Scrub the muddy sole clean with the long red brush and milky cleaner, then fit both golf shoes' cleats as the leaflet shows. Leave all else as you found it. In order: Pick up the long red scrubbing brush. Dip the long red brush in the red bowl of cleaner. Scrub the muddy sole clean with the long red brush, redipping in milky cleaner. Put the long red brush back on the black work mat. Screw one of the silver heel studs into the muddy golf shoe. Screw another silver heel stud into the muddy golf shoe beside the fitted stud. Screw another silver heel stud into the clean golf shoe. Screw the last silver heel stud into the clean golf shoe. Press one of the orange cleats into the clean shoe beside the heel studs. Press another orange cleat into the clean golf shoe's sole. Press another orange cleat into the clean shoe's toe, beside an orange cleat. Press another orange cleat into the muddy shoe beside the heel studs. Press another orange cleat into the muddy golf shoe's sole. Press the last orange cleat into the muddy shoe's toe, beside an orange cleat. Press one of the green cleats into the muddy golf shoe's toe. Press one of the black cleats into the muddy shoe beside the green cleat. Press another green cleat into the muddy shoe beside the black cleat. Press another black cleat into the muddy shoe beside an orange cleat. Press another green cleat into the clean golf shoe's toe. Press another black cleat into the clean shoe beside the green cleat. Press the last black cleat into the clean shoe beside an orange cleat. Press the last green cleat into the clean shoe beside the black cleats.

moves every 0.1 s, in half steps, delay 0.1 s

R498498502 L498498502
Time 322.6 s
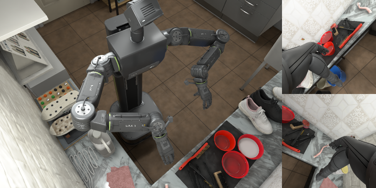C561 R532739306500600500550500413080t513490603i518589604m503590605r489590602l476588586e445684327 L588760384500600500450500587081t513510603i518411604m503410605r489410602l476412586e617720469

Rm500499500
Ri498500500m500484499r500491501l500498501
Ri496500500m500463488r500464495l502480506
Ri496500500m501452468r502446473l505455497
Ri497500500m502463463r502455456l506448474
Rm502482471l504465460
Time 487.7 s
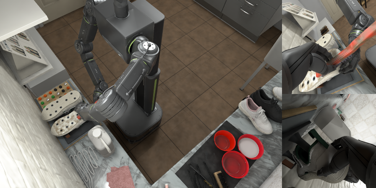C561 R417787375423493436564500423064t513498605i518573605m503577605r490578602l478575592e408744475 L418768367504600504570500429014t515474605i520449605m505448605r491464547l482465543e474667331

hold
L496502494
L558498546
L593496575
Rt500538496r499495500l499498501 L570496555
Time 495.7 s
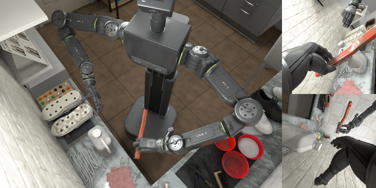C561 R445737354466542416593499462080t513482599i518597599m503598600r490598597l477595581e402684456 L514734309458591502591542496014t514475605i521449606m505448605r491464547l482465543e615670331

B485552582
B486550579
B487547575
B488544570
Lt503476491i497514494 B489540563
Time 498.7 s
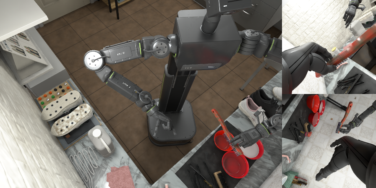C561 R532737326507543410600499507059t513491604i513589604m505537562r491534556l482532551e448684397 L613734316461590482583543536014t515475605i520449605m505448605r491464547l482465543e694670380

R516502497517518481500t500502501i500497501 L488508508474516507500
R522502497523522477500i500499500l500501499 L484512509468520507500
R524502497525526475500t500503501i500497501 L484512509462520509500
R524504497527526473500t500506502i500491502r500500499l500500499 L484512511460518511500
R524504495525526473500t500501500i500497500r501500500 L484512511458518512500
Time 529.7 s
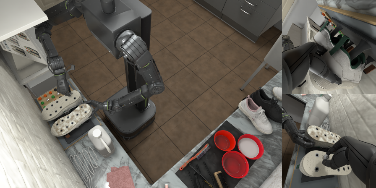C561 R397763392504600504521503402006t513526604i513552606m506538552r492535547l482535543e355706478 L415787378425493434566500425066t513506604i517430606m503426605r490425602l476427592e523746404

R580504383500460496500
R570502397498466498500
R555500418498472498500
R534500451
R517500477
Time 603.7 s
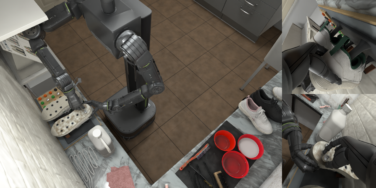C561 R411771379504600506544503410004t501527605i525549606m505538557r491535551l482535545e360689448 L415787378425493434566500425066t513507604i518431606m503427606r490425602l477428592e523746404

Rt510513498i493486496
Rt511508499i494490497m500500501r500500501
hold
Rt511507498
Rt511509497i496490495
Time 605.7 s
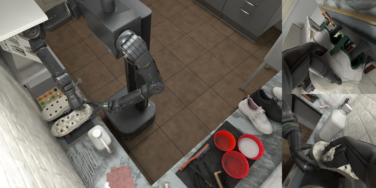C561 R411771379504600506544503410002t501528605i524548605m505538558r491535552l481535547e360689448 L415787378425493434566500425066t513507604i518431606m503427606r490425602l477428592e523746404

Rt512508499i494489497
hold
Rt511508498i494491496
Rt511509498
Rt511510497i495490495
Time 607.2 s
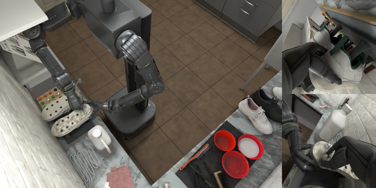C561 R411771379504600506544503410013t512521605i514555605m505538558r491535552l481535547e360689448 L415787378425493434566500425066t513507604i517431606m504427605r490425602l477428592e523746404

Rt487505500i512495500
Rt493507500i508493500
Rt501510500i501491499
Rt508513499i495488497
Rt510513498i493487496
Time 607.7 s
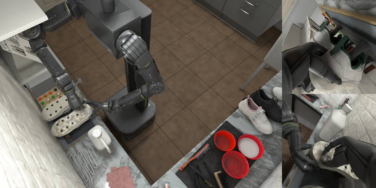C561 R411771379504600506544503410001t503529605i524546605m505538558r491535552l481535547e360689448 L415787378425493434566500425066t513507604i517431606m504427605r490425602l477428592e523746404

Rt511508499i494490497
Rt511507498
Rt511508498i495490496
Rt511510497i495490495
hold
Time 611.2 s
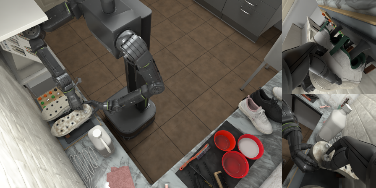C561 R411771379504600506544503410013t507521605i519555606m505538558r491535552l481535547e360689448 L415787378425493434566500425066t513507604i517431606m503427605r490425602l477428593e523746404

Rt494507499i506493499
Rt502510499i499490498
Rt509513498i494487496
Rt510512498i493487496
Rt511508499i495490497
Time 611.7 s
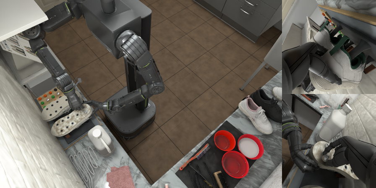C561 R411771379504600506544503410001t503529605i523547606m505538558r491535552l481535547e360689448 L415787378425493434566500425066t513507604i517431606m503427605r490425602l477428592e523746404

Ri495491496
Rt511508498
Rt511509497i494490495
R500500502t511511496
Rt511512496
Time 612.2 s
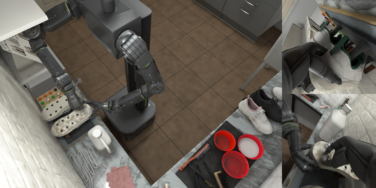C561 R411771379504600506544503410005t507526605i518550606m505538558r491535552l481535547e360689448 L415787378425493434566500425066t513507604i517431606m503427605r490425602l477428592e523746404

Ri498488495
Ri498487495
Rt507514495
Rt504498500i498502500
Rt502495500i499505500
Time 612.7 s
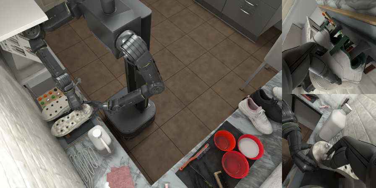C561 R411771379504600506544503410008t514524605i513551606m505538558r491535552l481535547e360689448 L415787378425493434566500425066t513507604i517431606m503427605r490425602l477428592e523746404

Rt500496500i500505500
Rt495498500i505503500
Rt489501500i510499500
Rt486505500i512495500
Rt490507500i508493500
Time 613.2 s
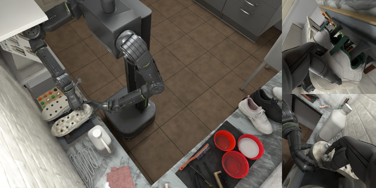C561 R411771379504600506544503410012t505522605i522554606m505538558r491535552l481535547e360689448 L415787378425493434566500425066t513507604i517431606m503427605r490425602l477428592e523746404

Rt499509499i502491499
Rt507512499i495488497
Rt511513498i493486496
Rt511507499i494490496
Rt511507499
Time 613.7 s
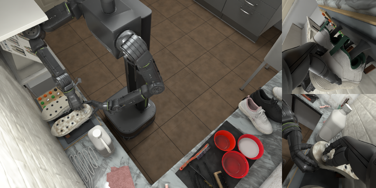C561 R411771379504600506544503410001t503529605i523547606m505538558r491535552l481535547e360689448 L415787378425493434566500425066t513507604i517431606m503427605r490425602l477428592e523746404

Rt511508498
Rt510509497i495490495
Rt511511496i495489495
Ri495489495
Ri496488495
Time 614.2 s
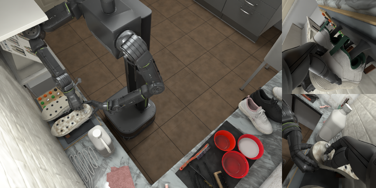C561 R411771379504600506544503410006t509526605i518550606m505538558r491535552l481535547e360689448 L415787378425493434566500425066t513507604i517431606m503427605r490425602l477428592e523746404

Rt509513496
hold
Rt503499500i499501500
Rt502496500i499504500
Rt501495500i499505500
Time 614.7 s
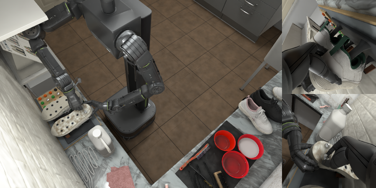C561 R411771379504600506544503410010t514523605i513552606m505538558r491535552l481535547e360689448 L415787378425493434566500425066t513507604i517431606m503427605r490425602l477428592e523746404

Rt497497500i502503500
Rt491500500i508500500
Rt487504500i512496500
Rt488506500i511494500
Rt495508499i505493499
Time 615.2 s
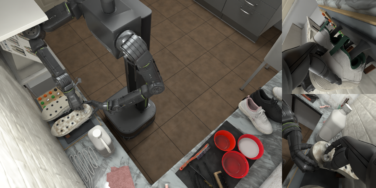C561 R411771379504600506544503410010t502523605i524552606m505538558r491535552l481535547e360689448 L415787378425493434566500425066t513507604i517431606m503427605r490425602l477428592e523746404

Rt504511499i498490498
Rt510514498i493487496
Rt512508499
hold
Rt511508498
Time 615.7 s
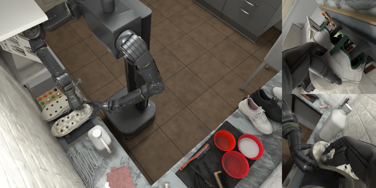C561 R411771379504600506544503410002t504528605i522548606m505538558r491535552l481535547e360689448 L415787378425493434566500425066t513507604i517431606m503427605r490425602l477428592e523746404

Ri495490496
R502500502t511510497i495489495
Rt511511496i495489495
Ri496488495
hold
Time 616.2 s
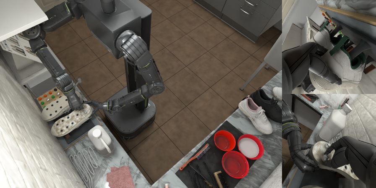C561 R411771378504600506544503410006t509525605i517550606m505538558r491535552l481535547e360689448 L415787378425493434566500425066t513507604i517431606m503427605r490425602l477428592e523746404

Rt509514495
Rt504500500i497501500
Rt504498500i498504500
Rt503496500i498505500
Rt500497500i500504500
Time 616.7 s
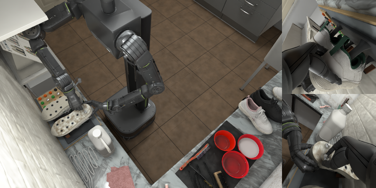C561 R411771379504600506544503410011t514522605i513553606m505538558r491535552l481535547e360689448 L415787378425493434566500425066t513507604i517431606m503427605r490425602l477428592e523746404

Rt494499500i506502500
Rt488502500i510498500
Rt487505500i512495500
Rt492507499i508493499
Rt501510499i501491498
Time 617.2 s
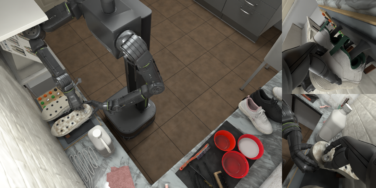C561 R411771379504600506544503410008t501524605i525551606m505538558r491535552l481535547e360689448 L415787378425493434566500425066t513507604i517431606m503427605r490425602l477428592e523746404

Rt508513499i495487497
Rt510513498i493487496
Rt511508499i494490497
hold
Rt511508498i494491496
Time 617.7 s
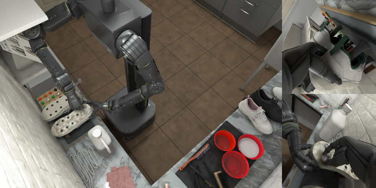C561 R411771379504600506544503410002t504528605i522547606m505538558r491535552l481535547e360689448 L415787378425493434566500425066t513507604i517431606m503427605r490425602l477428592e523746404

Rt511510497i495490495
Ri495490495
Rt510512496i496489495
Rt510513495
hold
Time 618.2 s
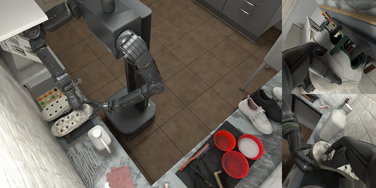C561 R411771378504600506544503410007t510525605i516550606m505538558r491535552l481535547e360689448 L415787378425493434566500425066t513507604i517431606m503427605r490425602l477428592e523746404

hold
Rt504499500i498502500
Rt503496500i498505500
Rt502496500i498505500
Rt497497500i503503500
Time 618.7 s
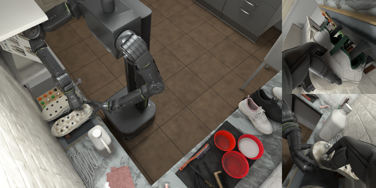C561 R411771379504600506544503410012t514521605i513554606m505538558r491535552l481535547e360689448 L415787378425493434566500425066t513507604i517431606m503427605r490425602l477428592e523746404

Rt490501500i508500500
Rt487504500i512496500 Lt498467502i500516498r500505500l500503501
Rt490507500i510494500
Rt497508500i504492499
Rt505511499i497489497
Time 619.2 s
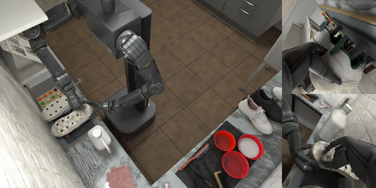C561 R411771379504600506544503410005t501526605i526550606m505538558r491535552l481535547e360689448 L415787378425493434566500425066t513507604i517431606m503427605r489425602l477428593e523746404

Rt510513498i493486496 Ll501502500
Rt511508499i494490497
hold
Rt511508498i495491496
Ri495490495
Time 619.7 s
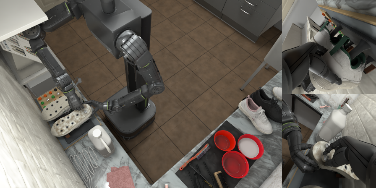C561 R411771378504600506544503410002t505527605i522547606m505538558r491535552l481535547e360689448 L415787378425493434566500425066t513507604i517431606m503427605r489425602l477428592e523746404

Rt511511497i495490495
Rt511512496i495489495
Ri495489495
hold
Rt508514495
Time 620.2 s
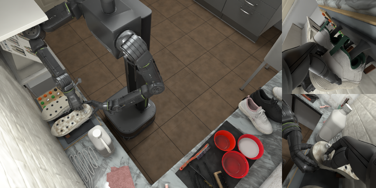C561 R411771378504600506544503410007t511524605i514550606m505538558r491535552l481535547e360689448 L415787378425493434566500425066t513507604i517431606m503427605r489425602l477428592e523746404

Rt504500499i499501500
Rt502497499i499504500
Rt502496500i500505500
Rt498497500i501504500
Rt493499500i507501500
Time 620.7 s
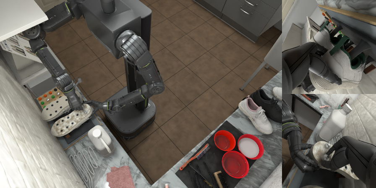C561 R411771379504600506544503410013t514521605i513555606m505538558r491535552l481535547e360689448 L415787378425493434566500425066t513507604i517431606m503427605r489425602l477428592e523746404

R500500502t487503500i511497500
Rt487506500i511494500
Rt493508500i506493500
Rt502510499i499490498
Rt509513498i494487496
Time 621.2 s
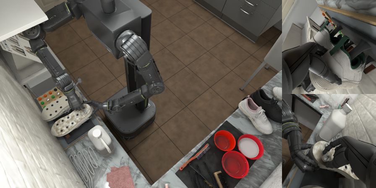C561 R411772379504600506544503410003t501528605i525548606m505538558r491535552l481535547e360689448 L415787378425493434566500425066t513507604i517431606m503427605r489425602l477428592e523746404

Rt510512498i493487495
Rt511507500i495490497
Rt510507499i495491496
Rt511507498
Rt511509497i495490495
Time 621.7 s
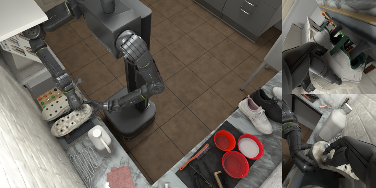C561 R411771378504600506544503410002t505528605i521548606m505538558r491535552l481535547e360689448 L415787378425493434566500425066t513507604i517431606m503427605r489425602l477428592e523746404

Ri495489495
Rt511511496
Rt510512496i496488495
Rt509514496
Rt508514496i500487496
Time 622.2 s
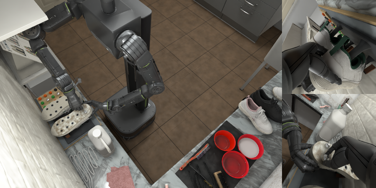C561 R411772378504600506544503410007t511524605i513550606m505538558r491535552l481535547e360689448 L415787378425493434566500425066t513507604i517431606m503427605r489425602l477428592e523746404

Rt504498500i500503500 Ll499503501
Rt503495500i499505500
Rt501495500i500505500
Rt495498500i504503500
Rt489502500i510499500 Ll501502500
